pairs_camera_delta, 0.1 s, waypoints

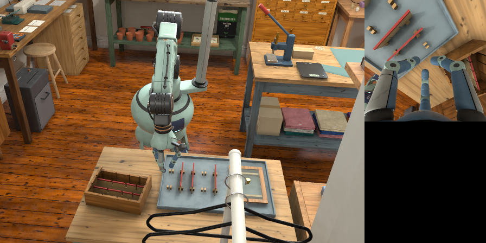R -63 163 1338, 3 89 46, -96 16 -25, 26, tips 0 -21 147, 18 11 146, -18 10 147. Base. Camera 988, 3 -83 -56

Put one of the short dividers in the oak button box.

position x=+48 y=+1 z=+17 rotation rx=-0.8 ry=+12.0 rz=+9.0 grip=+1 index index_x=+0 index_y=+0 index_z=+0 middle middle_x=+1 middle_y=+1 middle_z=-1 | base forward=+0 left=+0 turn_left=+0.0
